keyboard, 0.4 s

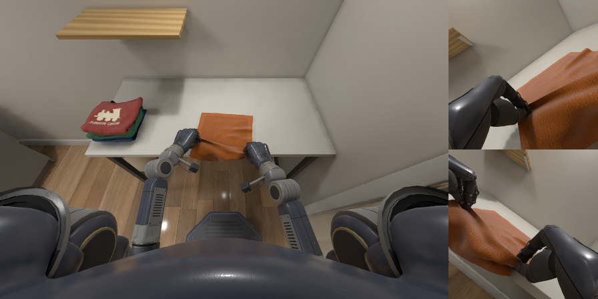R 92 551 305, -23 84 49, -19 -53 82, 2, tips 13 36 125, 19 53 126, 5 54 128, -13 48 122, -28 49 109. L -116 560 371, 25 84 47, -24 53 -82, 0, tips 11 -46 124, 20 -47 125, 4 -60 128, -13 -48 122, -27 -49 109. Base. Head 0 60. Camera 585, 0 87 50, 100 0 0

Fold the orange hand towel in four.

R> a1 f2 s3 e1 x2 L> a1 r1
